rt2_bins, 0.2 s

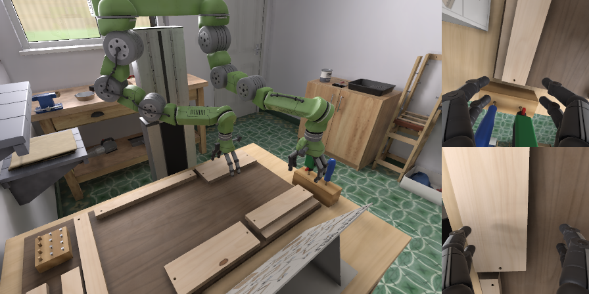R 299 99 61, 1 -1 -100, 100 0 1, 126, tips 18 -81 143, 18 81 143, -18 81 142, -18 -81 143. L 627 248 159, 0 0 -100, -98 -21 0, 88, tips 18 52 147, 18 -52 147, -18 -52 147, -18 52 147. Base. Camera 1021 -424 700, -70 49 -52, 57 82 -1

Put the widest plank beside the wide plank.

0 109 145 129 128 128 128 0 128 128 128 128 128 128 128 128 128 128 128 128 128 128 128 128 128 128 75 128 128 128 128 128 128 128 128 128 128 128 128 128 128 128
